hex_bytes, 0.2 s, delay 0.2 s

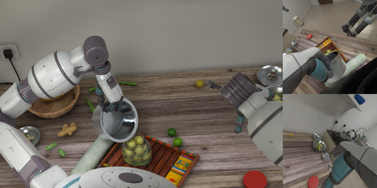R 250 1181 1038, 0 100 0, 70 0 71, 119, tips 21 -14 152, 30 130 154, 6 130 155. L -266 1276 1227, -37 89 27, -73 -46 51, 0, tips 22 -52 152, 31 -71 154, 6 -74 154. Camera 1543, -7 71 70, 100 10 0

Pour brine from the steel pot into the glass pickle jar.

7FF8008008008008000008008008008008008008008008008028007FB8057F880AFFF800800800800800800800800800
